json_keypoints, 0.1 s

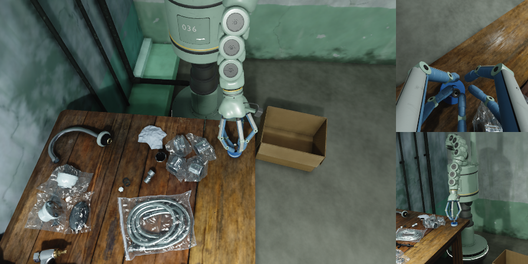R 535 236 57, 43 20 -88, 16 -98 -15, 25, tips 0 -18 190, 17 -5 190, 10 14 190, -12 17 191, -20 -7 191. Camera 931 219 833, -48 -14 -87, -21 98 -4
{"arm": {"points": [483.9, 211.2, 163.2, 531.5, 257.6, 60.8, 538.6, 213.5, 54.0], "thumb": [0.0, -18.0, 190.4], "index": [16.7, -5.4, 189.6], "middle": [10.1, 13.9, 190.4], "ring": [-12.4, 17.1, 191.2], "little": [-20.3, -6.6, 191.0]}}

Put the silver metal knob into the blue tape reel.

{"arm": {"points": [484.0, 211.2, 160.7, 531.8, 256.2, 58.0, 538.4, 214.8, 51.7], "thumb": [0.0, -18.7, 190.4], "index": [17.3, -5.6, 189.5], "middle": [10.2, 13.8, 190.4], "ring": [-10.6, 14.5, 189.7], "little": [-16.8, -5.2, 189.8]}}
